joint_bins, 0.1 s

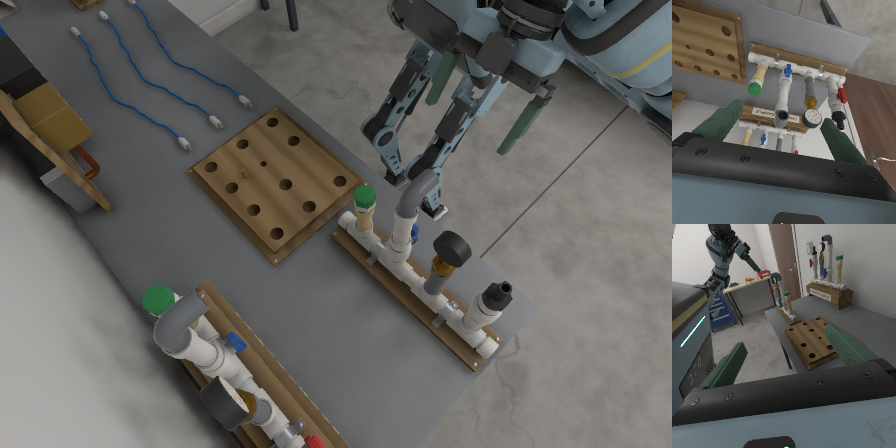R joints 53 42 17 127 -62 82 -22, 392 -231 1147, 20 96 -18, 98 -21 -1, 110. L joints 141 76 -65 121 -81 111 -129, 400 390 1189, 45 5 -89, -10 99 0, 110. Torso joints 396. Base. Camera 754 592 1637, -24 -38 -89, -79 61 -5

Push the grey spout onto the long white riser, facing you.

done
